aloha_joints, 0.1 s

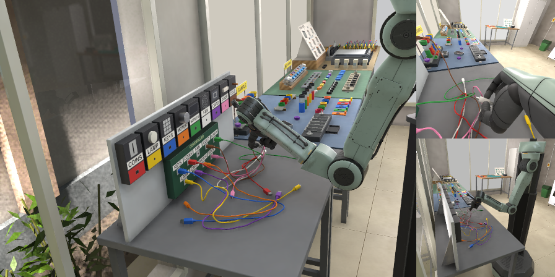R joints 49 12 111 -47 -112 109, 271 -468 973, 12 -47 -88, -99 -16 -5, 0, tips 21 42 128, 25 67 131, 8 54 75, -14 52 67. Torso joints 693. Base. Camera 825 768 1550, -26 -89 -36, -95 31 -8
[0.856, 0.210, 1.935, -0.824, -1.949, 1.906, 0.00, 0.021, 0.042, 0.128, 0.025, 0.067, 0.131, 0.008, 0.054, 0.075, -0.014, 0.052, 0.067, 0.693, 0.000, 0.000, 0.000]

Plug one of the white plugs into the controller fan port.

[0.834, 0.264, 1.942, -0.733, -1.931, 1.808, 0.00, 0.025, 0.062, 0.117, 0.029, 0.048, 0.118, 0.008, 0.054, 0.076, -0.014, 0.052, 0.067, 0.693, 0.000, 0.000, 0.000]
